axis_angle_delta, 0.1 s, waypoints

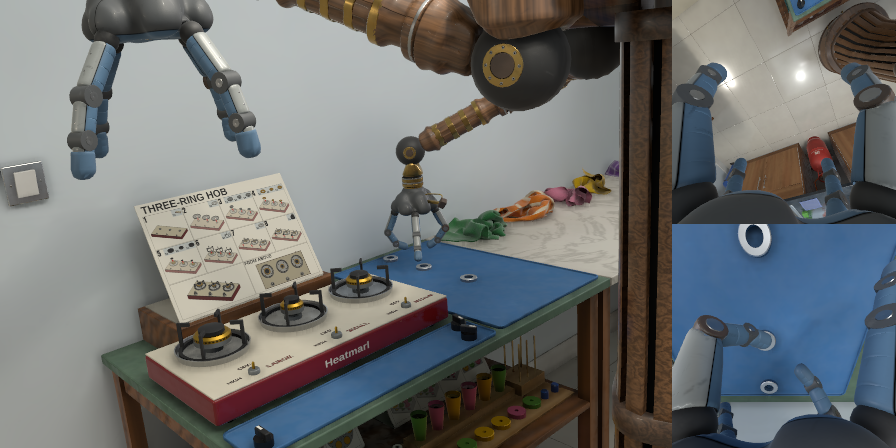R 622 -552 85, -1 0 -100, 91 42 0, 52, tips 0 -36 166, 145 0 159, 0 36 166, -146 0 157. L 359 623 581, 0 0 -100, 0 -100 0, 195, tips 0 110 179, 110 0 179, 0 -110 179, -110 0 179. Base. Camera -171 1145 661, 51 -82 -25, -86 -51 -10

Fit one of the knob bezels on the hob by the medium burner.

right position: 0.3 -2.2 -1.1; rotation: -0.47 -0.88 -0.02 0.2; gripper: 5.3; thumb: 0.0 0.0 0.0; index: 0.1 0.0 -0.1; middle: 0.0 0.0 0.0; ring: 0.0 0.0 0.0
left position: 0.0 0.1 0.0; rotation: 0.44 0.63 0.64 0.2
base: 0.0 0.0 0.0
